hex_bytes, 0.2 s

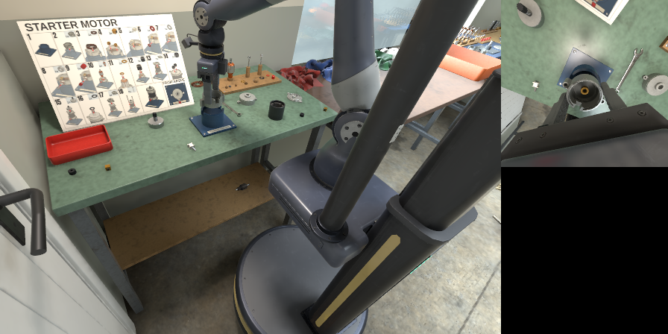R -86 394 735, 0 100 0, 21 0 98, 63. Base. Camera 1353, 6 69 72, 100 -9 0

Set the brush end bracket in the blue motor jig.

8057F284D8008008007DA800800800
